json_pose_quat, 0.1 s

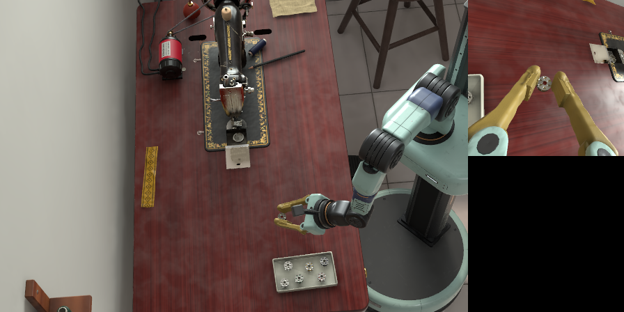R 399 -144 76, 33 -74 -59, -86 -50 15, 18. Camera 976 425 1773, -31 -39 -86, -69 72 -7
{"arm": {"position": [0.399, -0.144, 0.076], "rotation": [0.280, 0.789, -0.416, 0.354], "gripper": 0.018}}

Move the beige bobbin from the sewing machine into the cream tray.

{"arm": {"position": [0.421, -0.096, 0.067], "rotation": [0.260, 0.824, -0.350, 0.363], "gripper": 0.011}}
